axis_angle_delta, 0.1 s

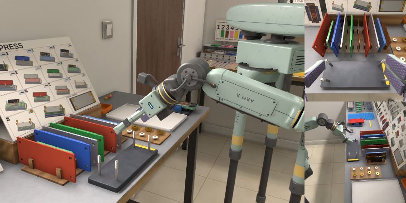R 657 -91 994, 36 -64 -68, -87 -49 0, 120. Base. Camera 1034 572 1306, -54 -78 -31, -83 56 3

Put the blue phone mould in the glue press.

position: 1.2 -2.2 1.1; rotation: 0.88 0.47 -0.04 11.7; gripper: 12.0
base: 0.0 0.0 0.0
